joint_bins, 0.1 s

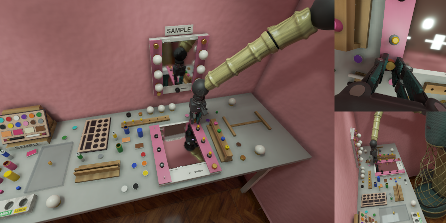R joints 100 38 36 96 95 42 -105, 719 -295 853, 0 0 -100, 40 92 0, 21. Torso joints 846. Camera 255 126 1541, 62 -32 -72, -46 -89 0

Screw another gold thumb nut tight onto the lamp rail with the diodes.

129 127 126 128 129 127 167 1 128
